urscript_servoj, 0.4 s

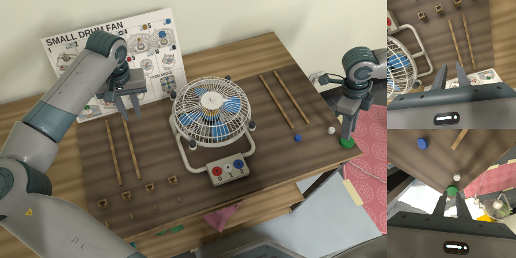R joints 96 59 -104 124 -81 97 34, 420 -346 66, -29 -16 -94, 51 -86 -1, 27. L joints 96 43 -89 90 94 -95 -143, 663 287 152, 1 0 -100, 16 99 0, 28. Torso joints 631. Base. Camera 150 250 849, 49 -15 -86, -33 -94 -2
servoj([1.6827, 1.0248, -1.8187, 2.1555, -1.4152, 1.6907, 0.5916]) # right
rq_move(202) # right
servoj([1.6720, 0.7546, -1.5515, 1.5639, 1.6369, -1.6525, -2.4939]) # left
rq_move(200) # left
set_torso([0.631])
set_base([0.000, 0.000, 0.0000])

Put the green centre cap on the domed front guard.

servoj([1.6807, 1.0301, -1.8214, 2.1564, -1.4210, 1.6951, 0.5892]) # right
servoj([1.6711, 0.7539, -1.5519, 1.5628, 1.6365, -1.6518, -2.4943]) # left
set_base([0.000, 0.000, -0.0002])
